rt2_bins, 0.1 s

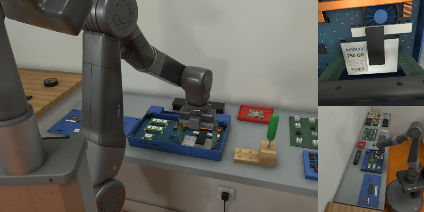R 341 -285 854, 0 0 -100, -33 -94 0, 99. Base. Camera -486 -192 1438, 88 3 -47, 0 -100 -5

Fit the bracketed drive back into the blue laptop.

0 128 128 127 128 128 128 0 128 128 128
